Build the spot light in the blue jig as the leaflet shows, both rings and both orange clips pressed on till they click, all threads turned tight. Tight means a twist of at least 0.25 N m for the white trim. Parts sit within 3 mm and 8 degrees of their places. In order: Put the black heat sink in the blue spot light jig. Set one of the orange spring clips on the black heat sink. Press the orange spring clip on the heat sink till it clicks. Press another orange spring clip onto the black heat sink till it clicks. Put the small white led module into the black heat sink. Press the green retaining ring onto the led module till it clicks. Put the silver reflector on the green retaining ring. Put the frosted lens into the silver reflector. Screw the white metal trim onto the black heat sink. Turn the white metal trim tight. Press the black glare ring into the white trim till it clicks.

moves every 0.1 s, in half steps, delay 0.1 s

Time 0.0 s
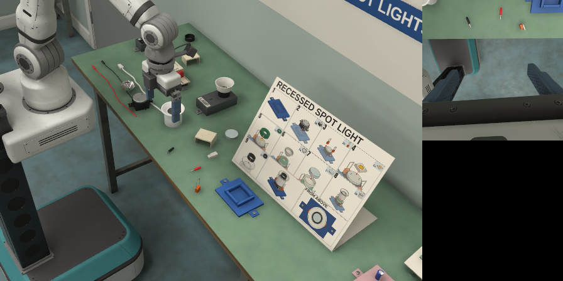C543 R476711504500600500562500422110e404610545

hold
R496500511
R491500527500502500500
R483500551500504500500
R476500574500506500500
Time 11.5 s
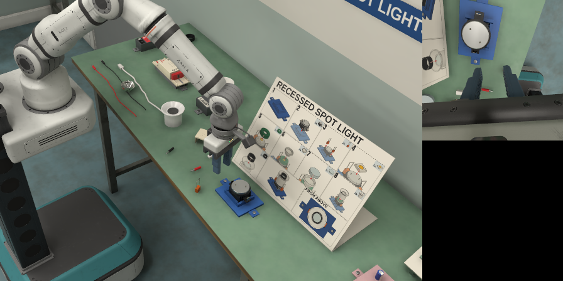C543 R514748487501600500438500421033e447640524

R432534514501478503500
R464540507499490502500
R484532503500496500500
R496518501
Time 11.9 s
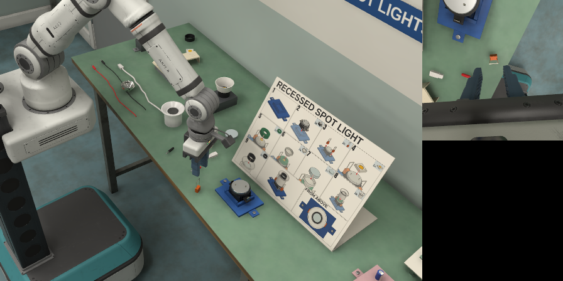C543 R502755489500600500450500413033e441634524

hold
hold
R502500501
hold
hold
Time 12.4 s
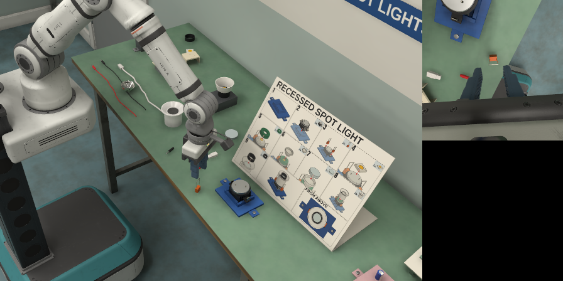C543 R502756489500600500451500413033e441635524

R498516499
R499536497
R501552498
R500556500
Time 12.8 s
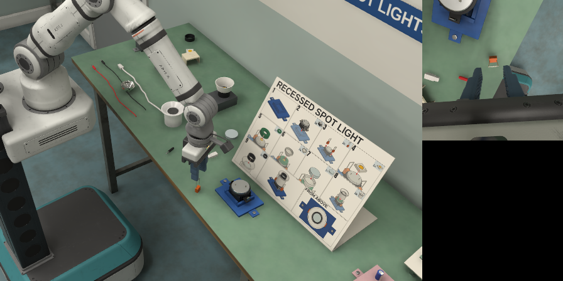C543 R502761489500600500451500413033e444638522

R500556500
R500552500
R500540500
R500526500
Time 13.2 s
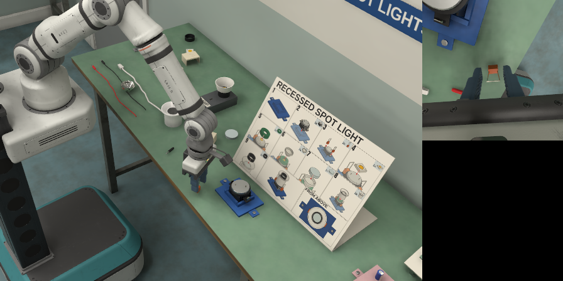C543 R502773489500600500451500413033e449644520

R500514500
R500504500
hold
R500498500500500500467
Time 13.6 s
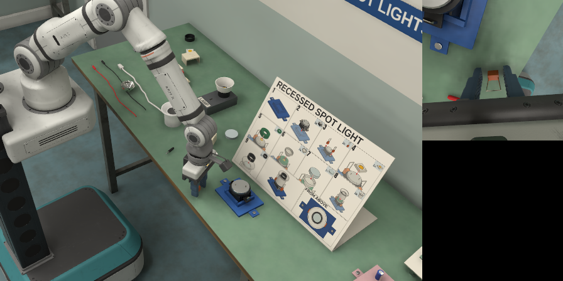C543 R502776489500600500451500413033e449645519

hold
hold
hold
hold
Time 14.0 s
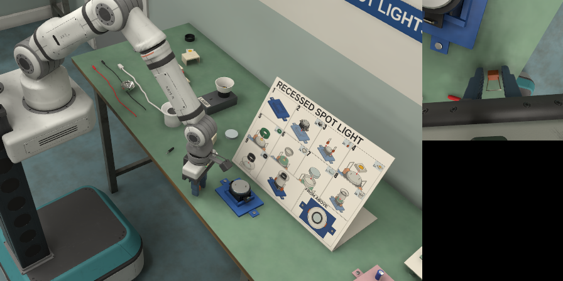C543 R502775489500600500451500413020e449645519

hold
hold
hold
R500482500
R500462500
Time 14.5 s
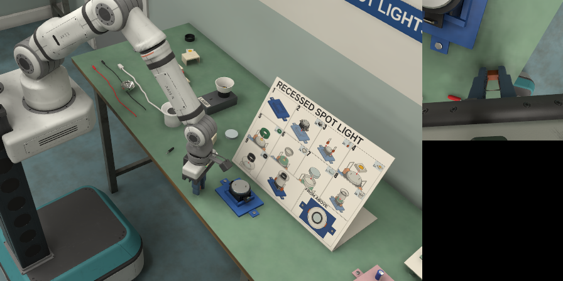C543 R502775489500600500451500413018e449645519

R503438499500506500500
R509422497500512500500
R533410488500524500500
R560414478500534500500
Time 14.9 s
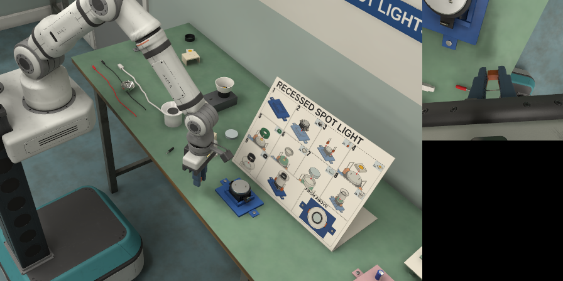C543 R503761489500600500445500416018e444637523

R587440465500538500500
R604470458500538500500
R609498458500538500500
R604518460500534500500
